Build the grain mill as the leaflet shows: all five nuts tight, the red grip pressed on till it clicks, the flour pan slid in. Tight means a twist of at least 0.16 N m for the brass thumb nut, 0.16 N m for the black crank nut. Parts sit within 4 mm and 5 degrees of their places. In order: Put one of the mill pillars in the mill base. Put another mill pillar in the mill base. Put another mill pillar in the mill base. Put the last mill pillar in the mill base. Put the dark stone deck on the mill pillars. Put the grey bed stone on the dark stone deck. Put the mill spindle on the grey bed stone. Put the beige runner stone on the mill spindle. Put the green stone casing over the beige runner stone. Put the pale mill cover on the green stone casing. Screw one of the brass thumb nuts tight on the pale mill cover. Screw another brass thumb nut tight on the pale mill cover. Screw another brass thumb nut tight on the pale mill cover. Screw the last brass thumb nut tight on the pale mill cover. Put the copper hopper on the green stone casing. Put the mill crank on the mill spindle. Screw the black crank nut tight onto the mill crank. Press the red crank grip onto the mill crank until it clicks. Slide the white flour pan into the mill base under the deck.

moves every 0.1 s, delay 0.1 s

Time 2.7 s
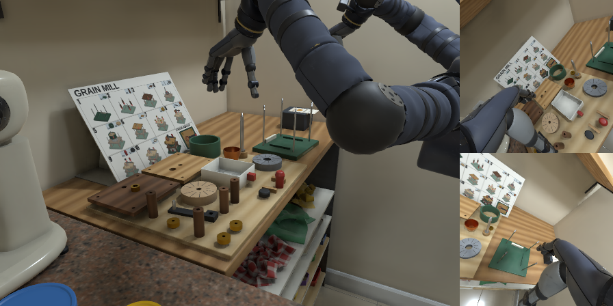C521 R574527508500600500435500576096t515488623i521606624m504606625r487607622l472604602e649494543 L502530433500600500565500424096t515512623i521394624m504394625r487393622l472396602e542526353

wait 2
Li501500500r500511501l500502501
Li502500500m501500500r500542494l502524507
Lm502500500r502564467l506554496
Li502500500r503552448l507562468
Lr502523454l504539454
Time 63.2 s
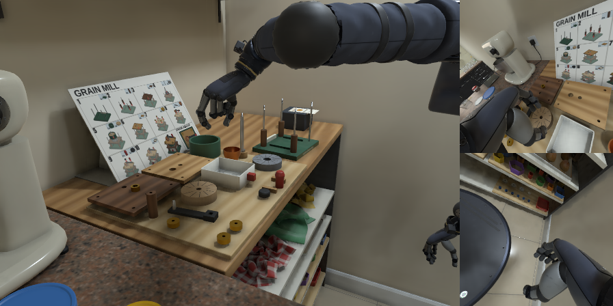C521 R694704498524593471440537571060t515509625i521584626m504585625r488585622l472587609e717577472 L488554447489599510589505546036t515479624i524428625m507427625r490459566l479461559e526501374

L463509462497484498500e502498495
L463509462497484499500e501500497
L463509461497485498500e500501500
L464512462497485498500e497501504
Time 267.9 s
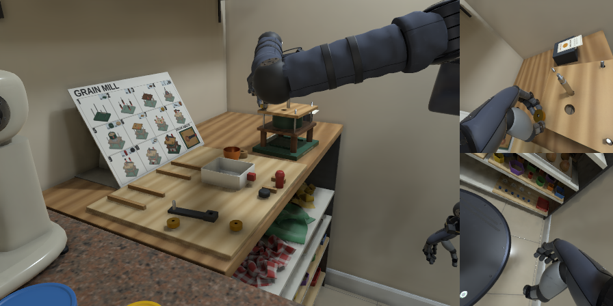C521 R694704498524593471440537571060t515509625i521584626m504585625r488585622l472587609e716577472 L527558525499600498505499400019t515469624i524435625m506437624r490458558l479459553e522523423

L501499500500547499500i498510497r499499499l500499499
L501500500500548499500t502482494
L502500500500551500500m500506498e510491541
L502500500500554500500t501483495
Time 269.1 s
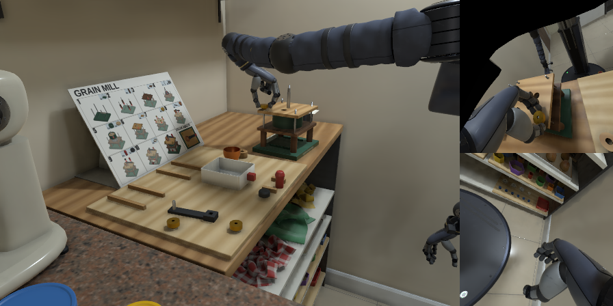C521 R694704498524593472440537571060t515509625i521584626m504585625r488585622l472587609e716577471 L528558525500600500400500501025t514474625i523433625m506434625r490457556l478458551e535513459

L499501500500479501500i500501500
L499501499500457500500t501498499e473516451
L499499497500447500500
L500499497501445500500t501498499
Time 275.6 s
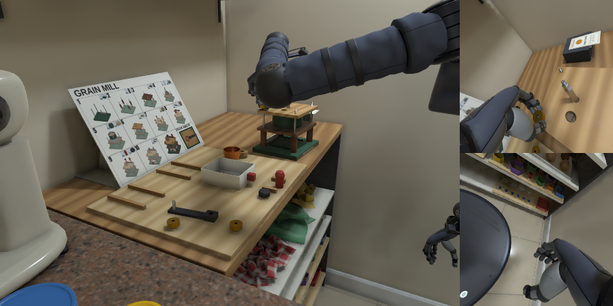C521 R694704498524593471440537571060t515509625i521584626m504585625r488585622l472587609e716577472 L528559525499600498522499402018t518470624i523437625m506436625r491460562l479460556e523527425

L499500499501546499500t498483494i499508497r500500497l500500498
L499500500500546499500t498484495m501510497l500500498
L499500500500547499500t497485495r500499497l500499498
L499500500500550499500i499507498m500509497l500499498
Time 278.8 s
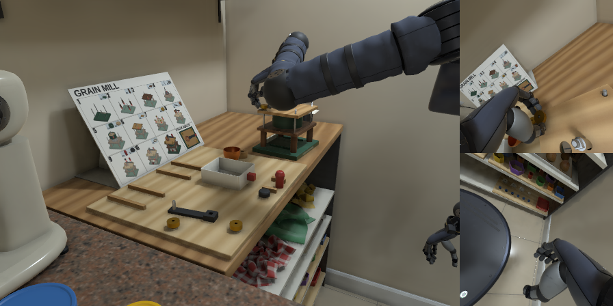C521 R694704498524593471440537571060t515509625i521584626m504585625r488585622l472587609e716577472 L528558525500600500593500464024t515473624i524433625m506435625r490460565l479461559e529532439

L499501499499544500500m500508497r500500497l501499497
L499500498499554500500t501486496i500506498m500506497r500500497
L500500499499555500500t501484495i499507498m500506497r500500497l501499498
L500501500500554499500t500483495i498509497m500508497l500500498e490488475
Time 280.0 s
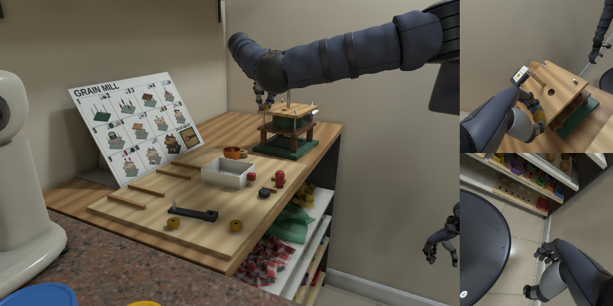C521 R694704498524593471440537571060t515509625i521584626m504585625r488585622l472587609e716577472 L528559525499600500421499439019t516470623i524435625m506436625r490458557l478458552e524521435

L501500500499554500500
L501499500500539500500
L501499499500517500500
L501499499
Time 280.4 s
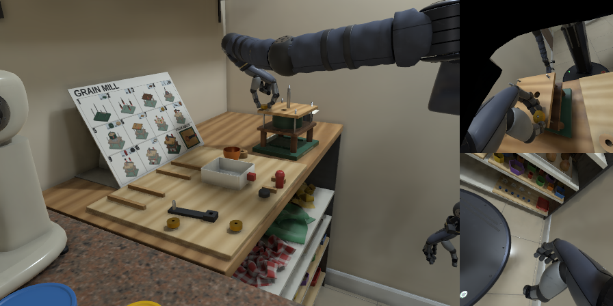C521 R694704498524593471440537571060t515509625i521584626m504585625r488585622l472587609e716577472 L528559525500600500400500499019t516470624i524436625m506436624r490458556l478458551e534514457

hold
Lt501484495i499508498m500507497r500499499
Lt500493498i499504499m500503499
L501500500t500501500i500499500m500499500r500501500
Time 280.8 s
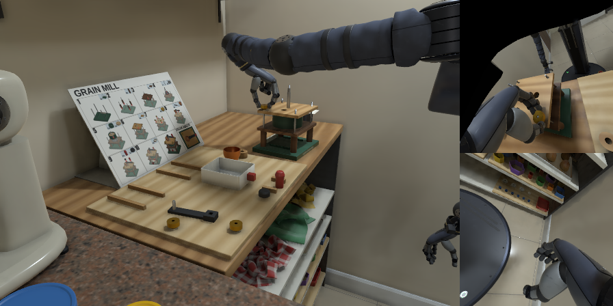C521 R694704498524593471440537571060t515509625i521584626m504585625r488585622l472587609e716577472 L528558525500600500400500501019t515470624i524436625m506436624r490458556l478458551e535514459

Lt500501500i500498500m500498500r500501501
Lt500501500
L500500500500484500500e487504481
L499501500500461501500
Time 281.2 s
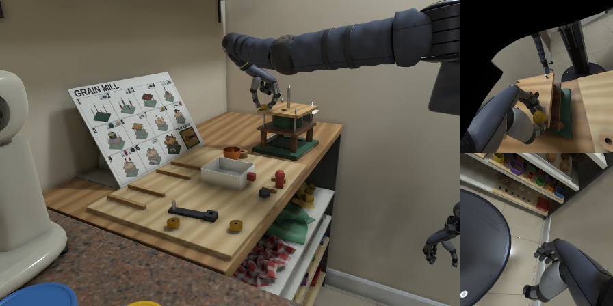C521 R694704498524593471440537571060t515509625i521584626m504585625r488585622l472587609e716577472 L528558525500600500400500498024t515474624i524434625m506434625r490458557l478458551e535514459

L499500498500448500500
L500499497501445499500t500498500
L500499499501446500500t500499500
L500499501501449500500
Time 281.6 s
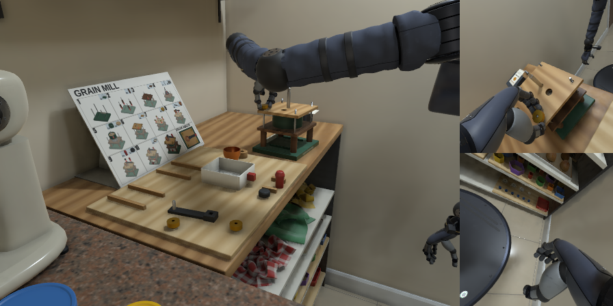C521 R694704498524593472440537571060t515509625i521584626m504585625r488585622l472587609e716577471 L528559524499600498428498430025t515473624i524433625m506433625r490458557l478458551e525520438

L500499501501451500500i500501500e491498466
L501500500501453500500e496503476
L501500500501454500500e504519490
L501500500501451500500e510530502
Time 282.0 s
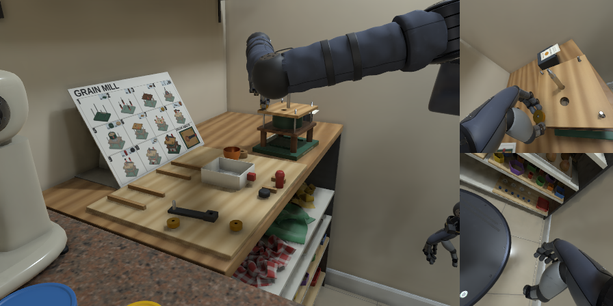C521 R694704498524593471440537571060t515509625i521584626m504585625r488585622l472587609e716577471 L528559525500600499492499400024t515473624i524433625m506434625r490458557l478458551e522522424

L500500500500448501500
L500500501500446501500
L500499501500445501500t500498500i500503500m500499500r500501509l501503508e510503532
L500500500500444501500t500497500i499500500
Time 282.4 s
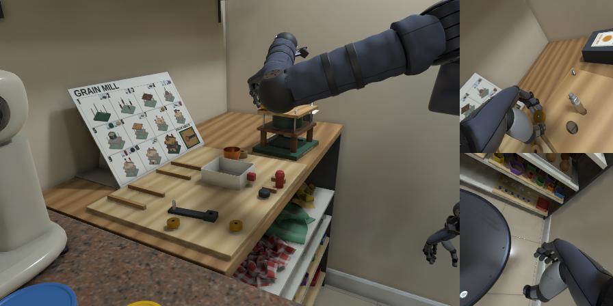C521 R694704498524593471440537571060t515509625i521584626m504585625r488585622l472587609e716577472 L528559525500600499556499417024t515473624i524434625m506434625r490458557l478458551e525531428

L500500500500449501500t500499500e515500541
L501500501499486500500t501493498i499503499m500503499r500500502
L500500501498529500500t502485496i499508498m500508498r500500497l500500498
L498500498499550500500t502479493i499511497m500511497
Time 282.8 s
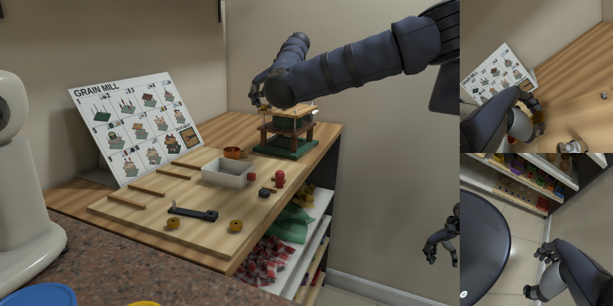C521 R694704498524593471440537571060t515509625i521584626m504585625r488585622l472587609e717577471 L528559525500600500592500462023t515472624i523434625m506433625r490460565l479461559e529531440

L498500497500555500500m500509497l501500497
L498500498500555500500t500479494r500500497l501499498
L499500499499554499500i499509497m499509496l501499498e489481478
L499500499500552499500t499480493r500500497l500500498e489472489
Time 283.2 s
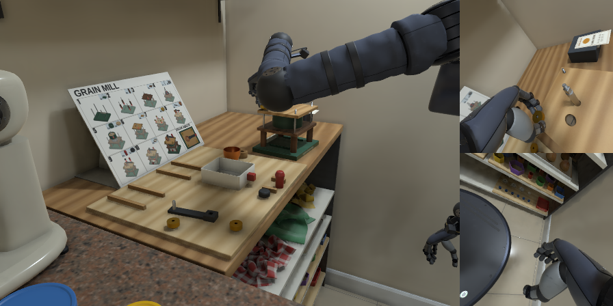C521 R694704498524593471440537571060t515509625i521584626m504585625r488585622l472587609e717577471 L528559525499600499530499405018t517469624i524437625m506435625r490460561l479460556e524529426

L498500500501549499500r500500497l500500498
L497499500501547499500
L498499501500548499500r500499498l500499498
L498500501500549499500
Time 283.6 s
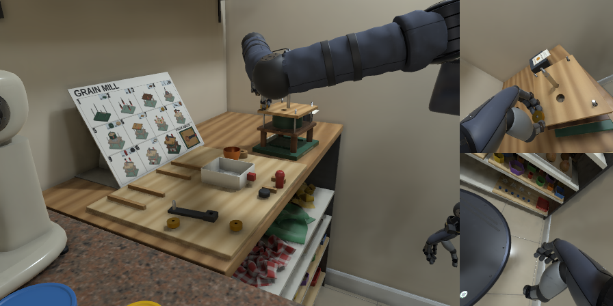C521 R694704498524593472440537571060t515509625i521584626m504585625r488585622l472587609e716577472 L528559524499600499468499405018t516469624i524437625m506435624r490460559l479460554e522522425

L499500501500552499500
L499499501500555499500t499481493i498510497r499499498l500499498e517484553
L500499502500556499500
L500499502500551499500t499487496i499507498m500507498r500499499l500500499
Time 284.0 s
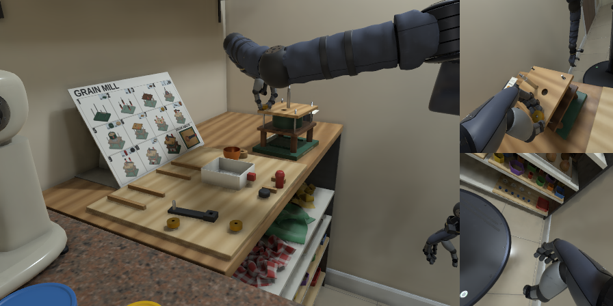C521 R694704498524593471440537571060t515509625i521584626m504585625r488585622l472587609e716577472 L528559524499600499407499463018t516469624i524436625m506435624r490458557l478459551e527519443

L501499501500531499500t500496499i500502499m500502499r500500501l500501501
L501499501500512500500t500501500i500499500m500499500
Lt500501500i500497500m500497500r500501501
Li500498500m500498500
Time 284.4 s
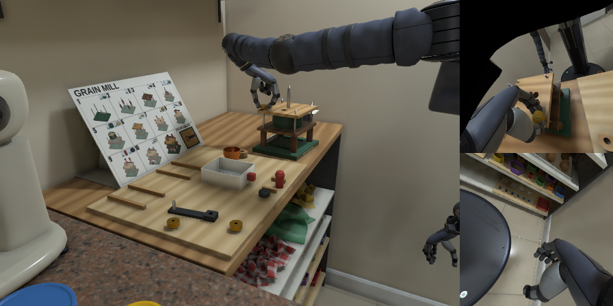C521 R694704498524593471440537571060t515509625i521584626m504585625r488585622l472587609e716577472 L528559525499600499400499500022t517471624i524435625m506434624r490458557l478459552e535513458

hold
L501500501500495500500i500501500m500501500
L501500501500475500500i500501500m500502500
L500500500501455500500t499499499e472518448
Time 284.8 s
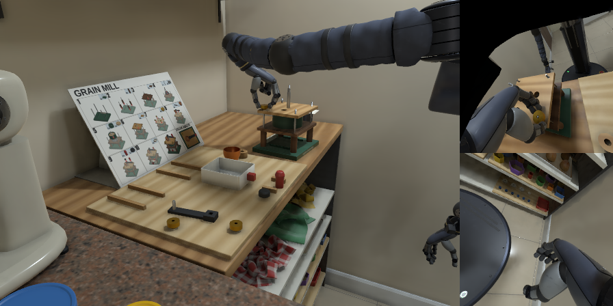C521 R694704498524593471440537571060t515509625i521584626m504585625r488585622l472587609e716577472 L528559525499600499400499498024t517472624i524434625m506433624r490459557l478459552e534514458

L499500498501446500500m500501500
L500499498501445500500t499498499
L501499500501448500500t499498500
L501500501501450500500
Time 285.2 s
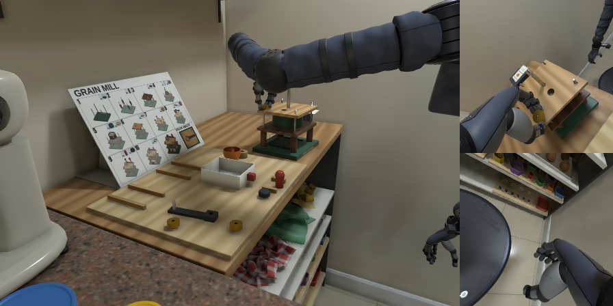C521 R694704498524593472440537571060t515509625i521584626m504585625r488585622l472587609e717577471 L527559525499600498427498431023t516472623i524434625m506434625r490459557l478459552e524521436

L500500500501452500500t500498500
L501500499501454500500e499509482
L501500500501453500500e507525495
L500500501501450500500t502498500e510526507
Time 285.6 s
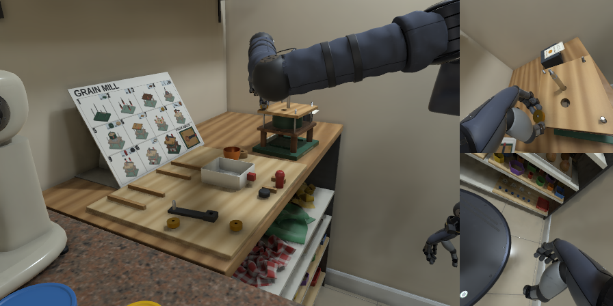C521 R694704498524593471440537571060t515509625i521584626m504585625r488585622l472587609e717577471 L528559524499600499499499400023t515471624i524434625m506434625r490459557l478459552e522523423

L499500501500447500500
L500500501500445500500
L500500500500444501500t500495499r500501508l501501507e511502535
L500500500499444501500t501487497i499505499m500505499r500500506l501501505
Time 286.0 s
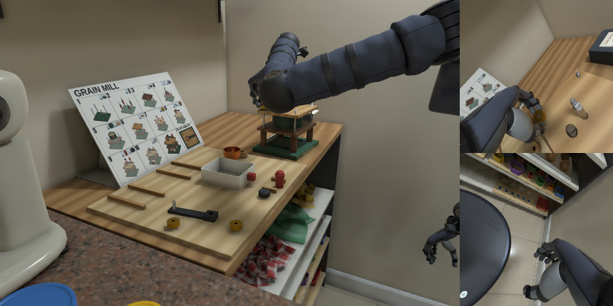C521 R694704498524593472440537571060t515509625i521584626m504585625r488585622l472587609e716577471 L528559525500600500571500429023t516472624i524434625m506434624r490459557l478460552e526531429

L500500501499461501500t501479493i498509498m500509497r500499502l501500502
L500500501499504500500t502479493i498510497r500500497l501499498
L499500500499540500500t504479493i498510497m500509497r500500497e485492470
L499500499499554500500r500500497l500500498
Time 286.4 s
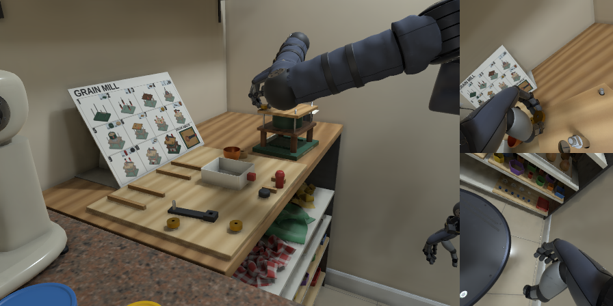C521 R694704498524593471440537571060t515509625i521584626m504585625r488585622l472587609e716577472 L528559525500600500590500457019t513470624i523436625m506435624r490459561l479460556e529531438

L499500499499555500500l500500498
L500501501499555499500r500499497l500500498
L501501501499554499500e490479483
L501500500500550499500l500499498e491474493
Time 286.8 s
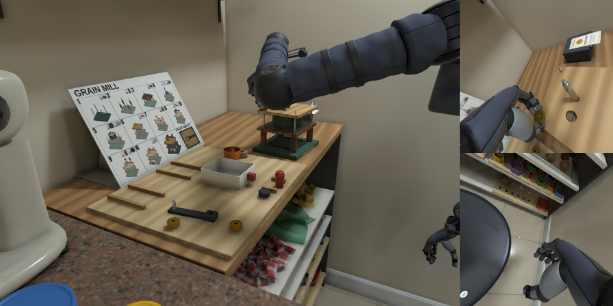C521 R694704498524593471440537571060t515509625i521584626m504585625r488585622l472587609e716577471 L528559525499600498522499402019t516469624i523435625m506436624r490459558l479460553e524528425

L500500500501547499500r499499498
L501500500500547499500
L501500500500548499500
L501500500500550499500
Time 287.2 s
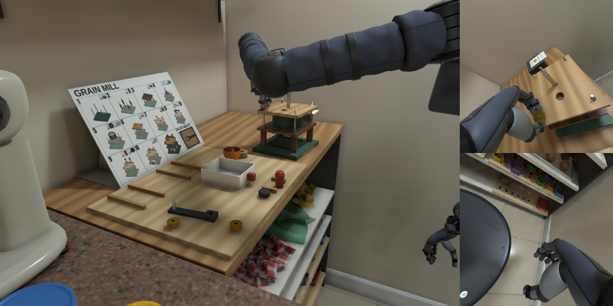C521 R694704498524593471440537571060t515509625i521584626m504585625r488585622l472587609e716577472 L527559525499600499453499412019t516469624i523435625m505436624r490458556l478459551e522521426

L501500500500553500500
L501500500499555500500
L502500500499555500500
L502500499500543500500
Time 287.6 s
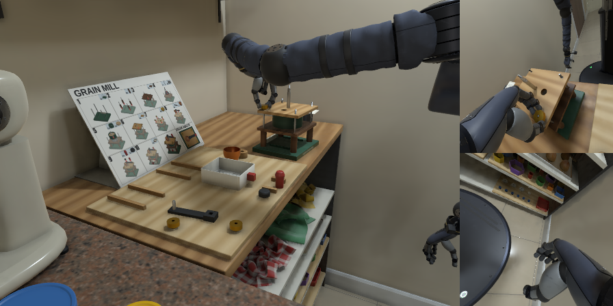C521 R694704498524593471440537571060t515509625i521584626m504585625r488585622l472587609e716577472 L527559525500600500404500472019t516469624i523435625m505436624r490458556l478459551e528518446

L502499498500521500500
L501499498499506501500
hold
hold
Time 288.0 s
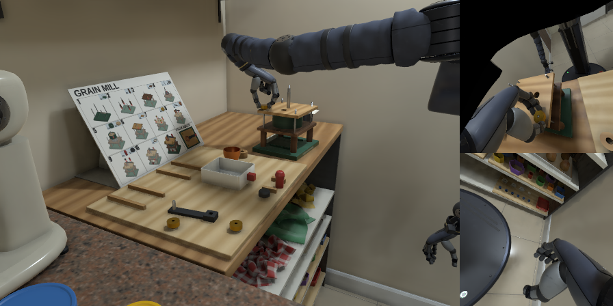C521 R694704498524593471440537571060t515509625i521584626m504585625r488585622l472587609e716577472 L528559525501600500400501501019t516470624i523436625m505437624r490458556l478459551e535514459

L501500498t500489497i500504499m500504498
Lt501500500i500500501m500501500
Lt500501500i500498500m500498500
Lt500501500i500497500m500497500
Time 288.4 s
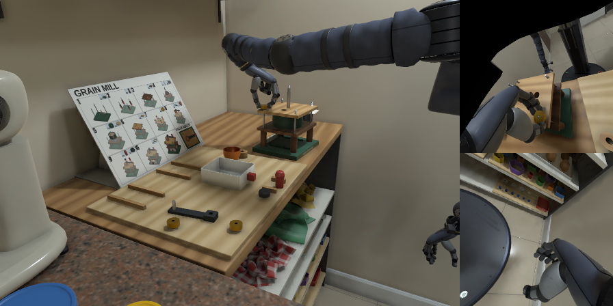C521 R694704498524593471440537571060t515509625i521584626m504585625r488585622l472587609e716577472 L528558525500600500400500501021t516472624i524435625m505436625r490458556l478459551e535514459

Lm500498500
L499501500i500501500
L499501500500488501500i500502500e490504486
L500500500500467501500t501499500
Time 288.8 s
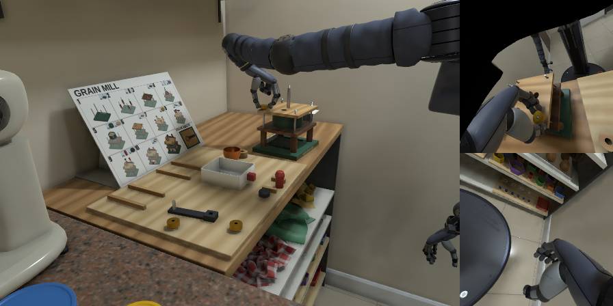C521 R694704498524593471440537571060t515509625i521584626m504585625r488585622l472587609e716577472 L528559525500600499400500501025t515473624i524433625m505434625r490458556l478459551e535514459

L499500499500453500500t501499499
L499499498501448500500e476514444
L500499499501448500500
L501499500501449500500
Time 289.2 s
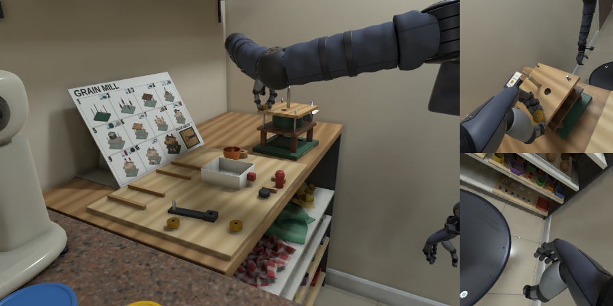C521 R694704498524593472440537571060t515509625i521584626m504585625r488585622l472587609e716577471 L528559524499600498423498436024t516472624i524434625m505433625r490458556l478459551e526520440

L500499501501450500500
L499500500501452500500i499501499
L500501500501454500500t500500501e500511484
L501500500501453500500e505520495
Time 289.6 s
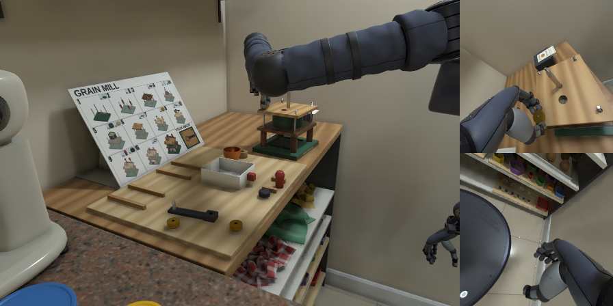C521 R694704498524593471440537571060t515509625i521584626m504585625r488585622l472587609e716577471 L528559525500600498477498403024t516473623i524434625m505434625r490458556l478459551e521521424

L500499500501451501500
L499499500500449501500
L499500500500448500500t499496500i500497501m501499500r500502510l501502508
L500500501500447501500t499492498i500501500m501502499r500502509
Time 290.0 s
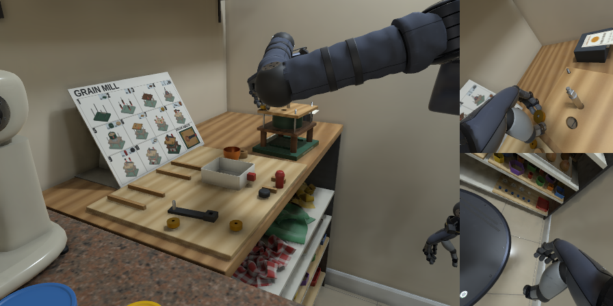C521 R694704498524593471440537571060t515509625i521584626m504585625r488585622l472587609e716577472 L528559525500600499547499412024t516473624i523434624m505434625r490458556l478459551e523527426

L500500501500454501500t500484495i500505499m500506498r500501505l501501504
L500500501500492501500t502478492i499510497m500510496r500499498l500499498
L500500501499533500500r500500497
L499500500499552499500t505479493i499509498m500508498r500500497e487491466
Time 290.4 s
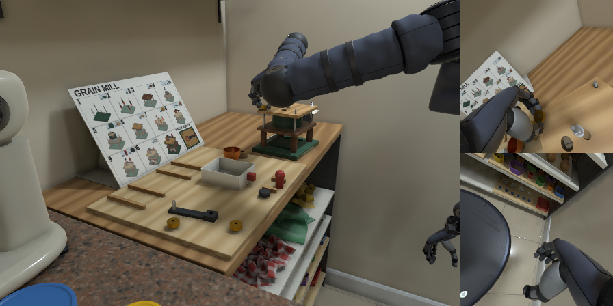C521 R694704498524593471440537571060t515509625i521584626m504585625r488585622l472587609e716577472 L528559525500600500585500447019t513469624i523434625m506436624r490460563l479460557e527529435

L499500500500555499500r500499497l500499498
L500500501500552500500r500499497l500499498e492489479
L501500501500549500500i498511497r500499497l500499498
L501500501500547499500
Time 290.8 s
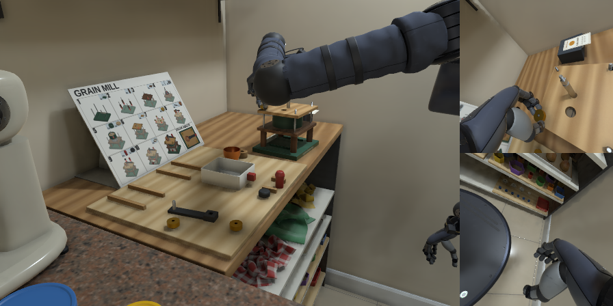C521 R694704498524593472440537571060t515509625i521584626m504585625r488585622l472587609e716577472 L527559524499600498514499401018t515469624i524434625m506437624r490459559l478459554e523525423

L501500501500546499500m500507497r500499498l500499498
L502500500500547499500
L502500500500549499500
L502500500500547499500
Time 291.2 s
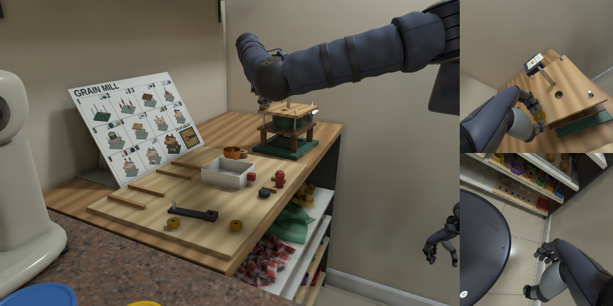C521 R694704498524593471440537571060t515509625i521584626m504585625r488585622l472587609e716577472 L527559525500600499447499415018t515469624i523434625m506437624r490458557l478458552e523524428

L503499500500529500500
L503499499500511500500
hold
hold
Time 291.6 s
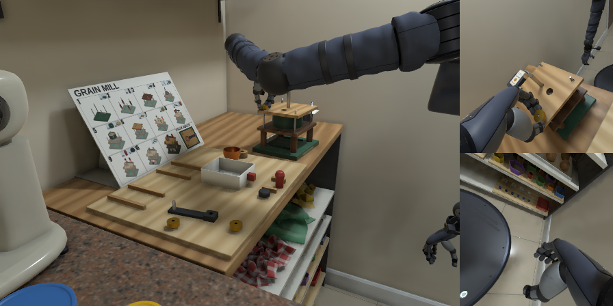C521 R694704498524593471440537571060t515509625i521584626m504585625r488585622l472587609e716577472 L527559525500600500421500439018t514469624i523434625m506437624r490458556l478458551e526522438

Lt502486496i500507498m500505498
Lt501496499i500502500m500501500
L502500499t500501500i500499500m500499500
Lt500502500i499498500m500498500
Lm500498500
hold
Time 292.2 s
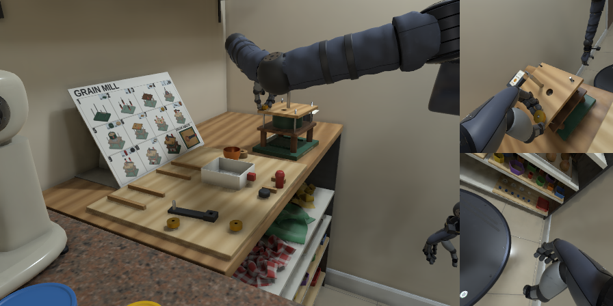C521 R694704498524593471440537571060t515509625i521584626m504585625r488585622l472587609e716577472 L528559525500600500420500439023t514472624i523433625m506436624r490458556l478458551e526522439

L500500499500494501500i500501500
L500500499500475501500t501498500i500502500e492502477
L500500499500457500500
L500499499500451500500t501498499
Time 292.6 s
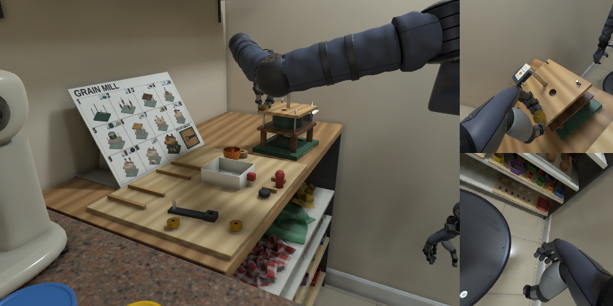C521 R694704498524593471440537571060t515509625i521584626m504585625r488585622l472587609e716577472 L528559525499600499438499422023t514472624i523434625m506435624r490458556l478458551e525523434

L501499499500451500500e496506475
L501500500501451501500t501498499e504520487
L500500501501449501500t501501500i501499500m501499500r500501502l500501502e510529500
L499500500500446500500t501496500i501502500m500501500r500502509l501503508
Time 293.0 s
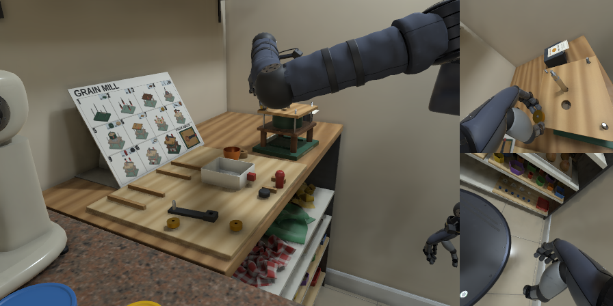C521 R694704498524593471440537571060t515509625i521584626m504585625r488585622l472587609e716577471 L528559525499600499507499400023t514471623i523433625m506433625r490458556l478458551e523527424

L500500500500445500500t502488497i500506498m500505498r500501506l501502505
L500499501500473501500t502480494i499510497m500510497r500500501l501501501
L500500501500518500500t503481494i498511497m500509497
L499500500499545500500t504480493i498511497l501499498
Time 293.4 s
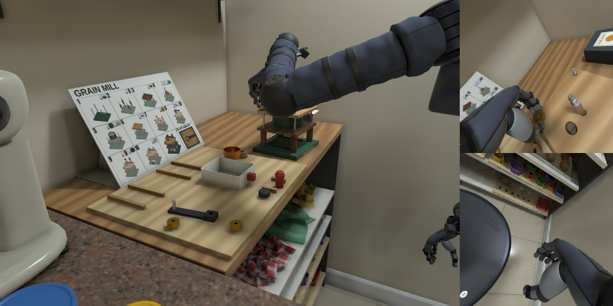C521 R694704498524593471440537571060t515509625i521584626m504585625r488585622l472587609e717577471 L528559525500600499555499416019t514469623i524435625m506436624r490459562l479460556e527533429

L500500500500551500500r500499497l501499498
L501500501500551499500t499481494l500499498e496489499
L502499501500551499500t496482494r500499497l500500498
L501499501500551500500t494482494r500499497l500500498
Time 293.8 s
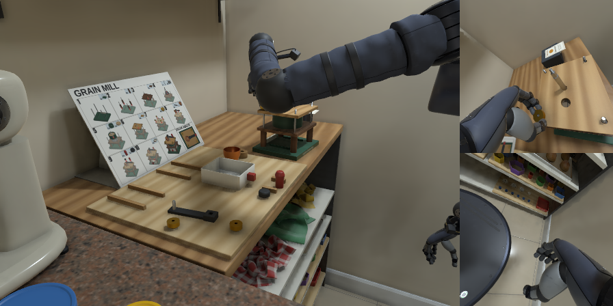C521 R694704498524593472440537571060t515509625i521584626m504585625r488585622l472587609e716577471 L528559524500600499483499402018t521468623i523434625m506436624r490458559l479459553e524530425

L500500500500553500500
L499500500500549499500t490482493l500499498
L499499501500529499500i499508498m501509497r499499499
L498499502t487484494i500505499
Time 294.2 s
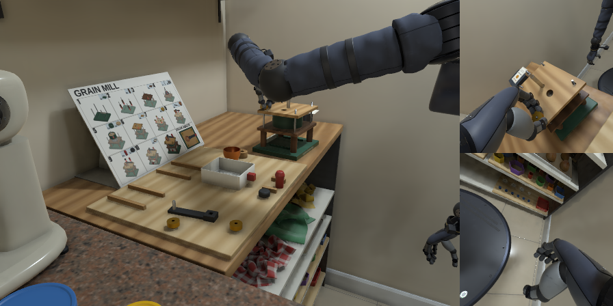C521 R694704498524593472440537571060t515509625i521584626m504585625r488585622l472587609e716577472 L528559524500600499423500436015t523467623i523438624m506435624r490458556l478459551e527526437

hold
Lt486484494
Lt494490497i500503499m500506498
Lt500497499i500501499m500502499
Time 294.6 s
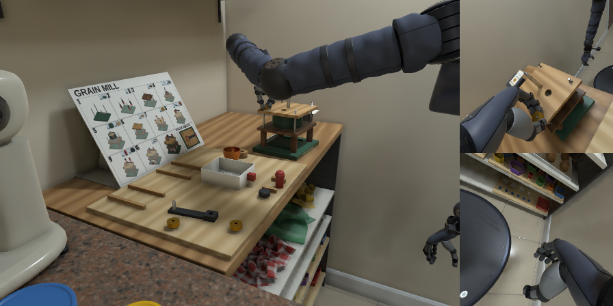C521 R694704498524593472440537571060t515509625i521584626m504585625r488585622l472587609e716577472 L528559524500600499421500439016t521467623i523438625m506435625r490457556l478458551e527525439

Lt503500500i499499500m500499500
Lt502501500i499498500m500498500
Lt501502500i499497500m500497500
Lt499505500i500495500m500495500r500501501l500500501
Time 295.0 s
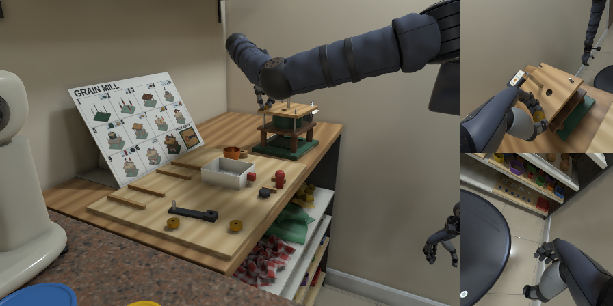C521 R694704498524593471440537571060t515509625i521584626m504585625r488585622l472587609e716577472 L528559525500600499421500439021t523470624i523435625m506433625r490457556l478458551e527525439

Lt495508500i500493500r500502504l500502504
Lt493507500i501495501m500497500l500501503
Lm500498500r500501507l501502505
Lt496502500i500499500l501500503
